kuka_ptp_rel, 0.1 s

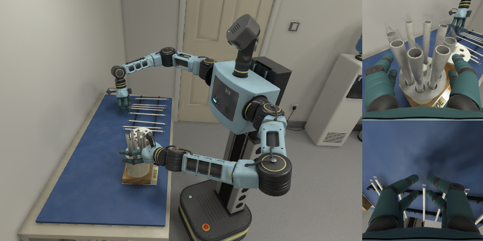R joints 90 66 -101 75 106 -82 120, 494 -406 57, -8 22 -97, -39 -90 -18, 14, tips 19 -15 131, 19 15 131, -19 15 131, -19 -16 131. L joints 91 59 -107 109 -38 13 -151, 536 61 164, 42 -83 -37, -89 -45 0, 112, tips 19 64 131, 19 -64 131, -19 -64 131, -19 64 131. Torso joints 685. Base. Camera 668 727 795, -35 -73 -58, -92 39 7

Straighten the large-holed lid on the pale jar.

R: GRIP(14.1)
L: GRIP(98.7)
L: SET_thumb({thumb_x 0.0, thumb_y -5.0, thumb_z 0.0})
